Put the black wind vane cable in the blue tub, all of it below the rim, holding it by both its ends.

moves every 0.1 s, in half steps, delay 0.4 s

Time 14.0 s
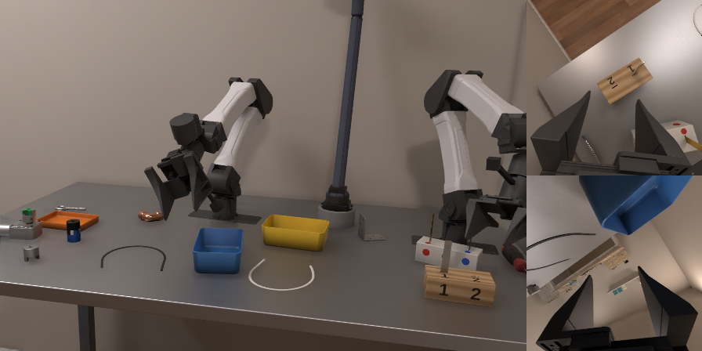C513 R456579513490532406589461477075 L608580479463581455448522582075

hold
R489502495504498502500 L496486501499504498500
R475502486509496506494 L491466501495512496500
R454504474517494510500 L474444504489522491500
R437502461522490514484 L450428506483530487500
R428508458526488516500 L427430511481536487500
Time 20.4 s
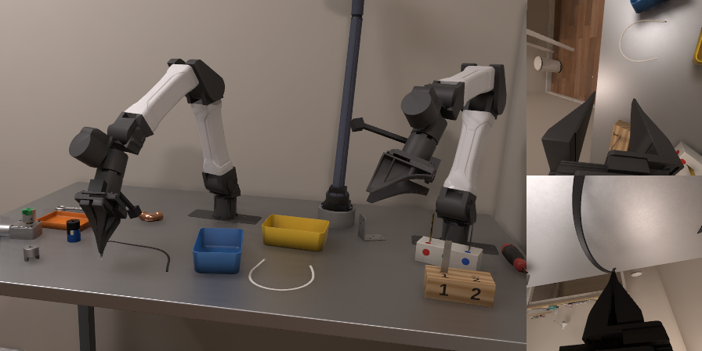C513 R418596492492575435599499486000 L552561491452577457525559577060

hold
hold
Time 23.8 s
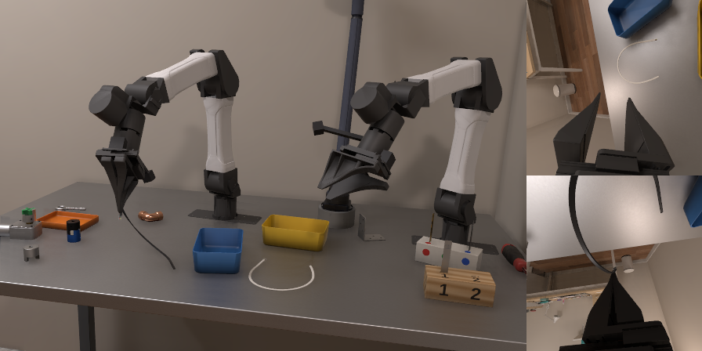C513 R430573496496574432600500494000 L528561495447574459550567556044

R580402526494490502500 L386512523475534489500
R580402528494490502500 L384514525475532489500
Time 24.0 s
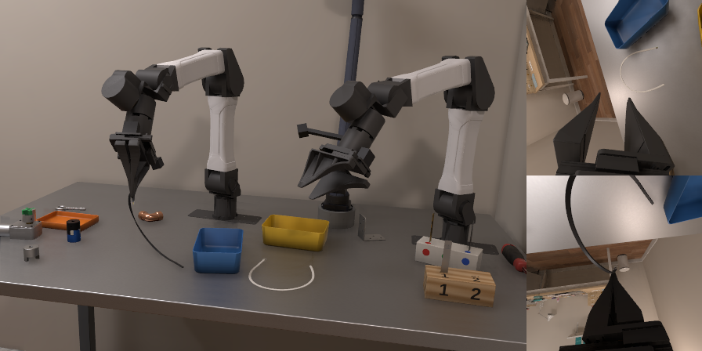C513 R436565497499573432600500498000 L519562497446573459557568545044

R580404528494490502500 L390520525479530491500
R580408528496492501500 L394528525483524490500
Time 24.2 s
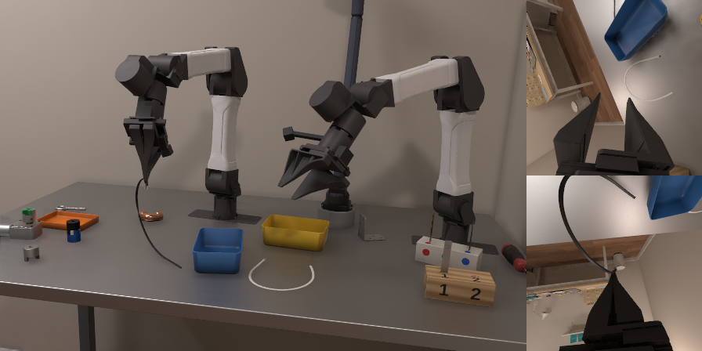C513 R443558499502572431600499502000 L509562499444572459564569534044

R572418527496494501500 L409536521489516491500
R560430525 L427540518
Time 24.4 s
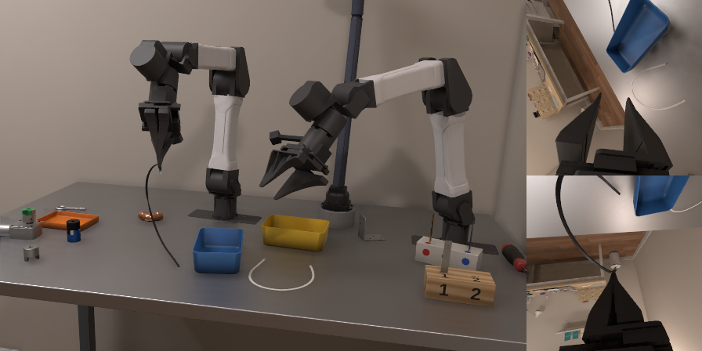C513 R450550501504571430600499506000 L500563501442571460569569522041

R544446520 L453538514
R531460515 L471532508
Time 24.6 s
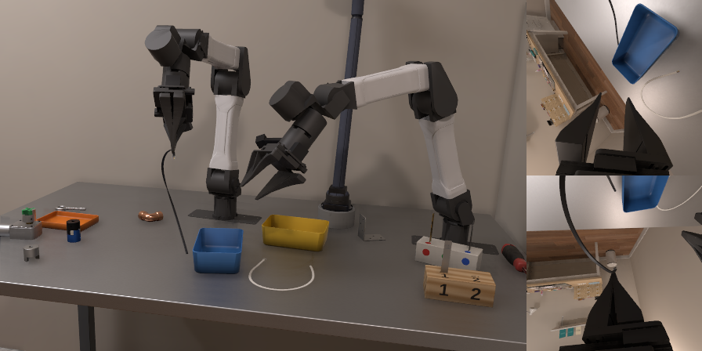C513 R457542503507570429600500509000 L490564503440569461572569511041

L484522505
R506486505 L490514503
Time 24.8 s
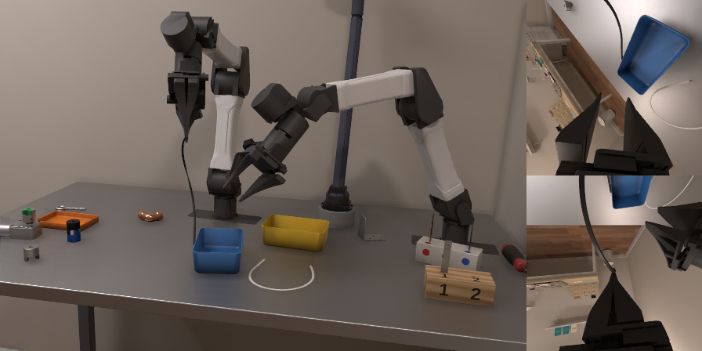C513 R463536505508570429599500511000 L482566505439569461573568504041

R502492503
hold
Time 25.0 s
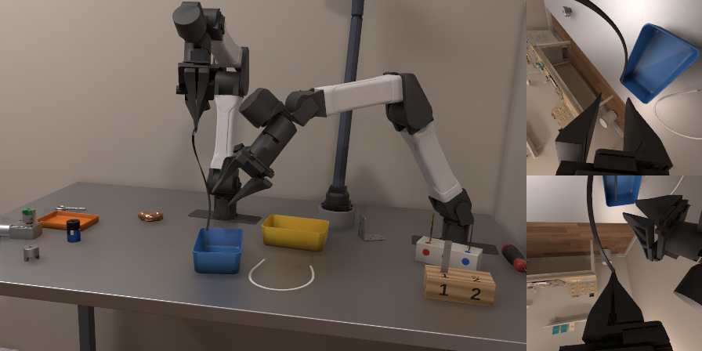C513 R467531506509569429599500512000 L477568506439569461574567503041

hold
hold
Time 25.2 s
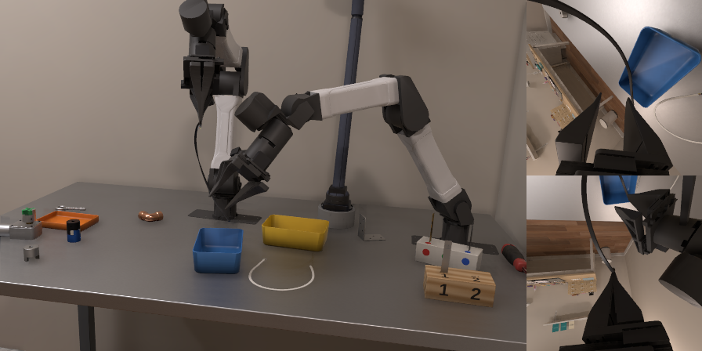C513 R469529507509569428599500512000 L476570506439569461574567503041

hold
hold
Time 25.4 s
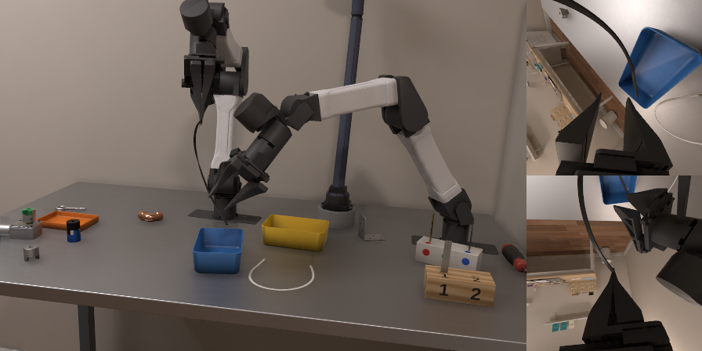C513 R469529507509569428599500512000 L476570507439569462574567503041

hold
hold
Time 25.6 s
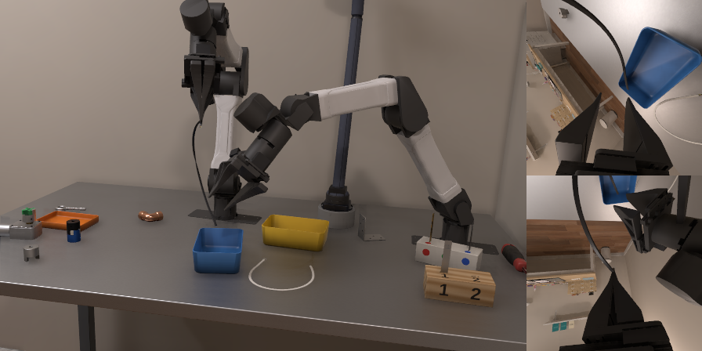C513 R469529507509569428599500512000 L476570507439569462574567503041

hold
hold
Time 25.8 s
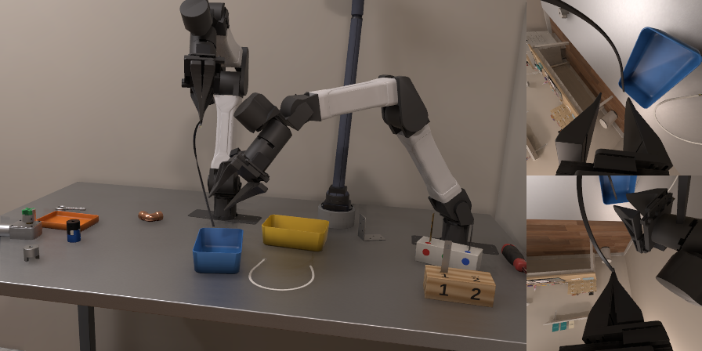C513 R469529507509569428599500512000 L476570507439569462574567503041

hold
hold
